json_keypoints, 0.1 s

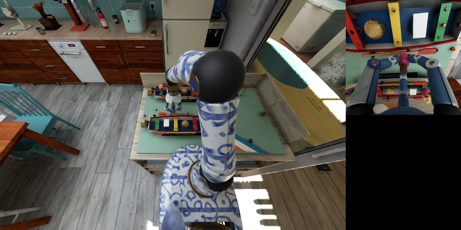R 438 146 1005, 0 -1 -100, 56 83 0, 19, tips 0 -16 146, 16 10 146, -15 9 146. Base. Head 0 57. Camera 10 151 1593, 55 0 -84, 0 -100 0
{"arm": {"points": [438.6, 146.4, 1124.6, 427.7, 129.8, 1004.7, 449.3, 161.8, 1004.5], "thumb": [0.0, -16.3, 146.2], "index": [15.7, 9.5, 145.7], "middle": [-14.9, 8.8, 146.2]}, "base": [0.0, 0.0, 0.000], "head": [-0.003, 0.993]}

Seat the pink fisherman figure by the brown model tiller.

{"arm": {"points": [404.9, 199.4, 1120.0, 400.7, 188.0, 1000.0, 409.0, 210.7, 1000.0], "thumb": [0.0, -8.5, 142.9], "index": [6.8, 4.2, 141.7], "middle": [-4.7, 2.6, 141.1]}, "base": [0.0, 0.1, 0.000]}
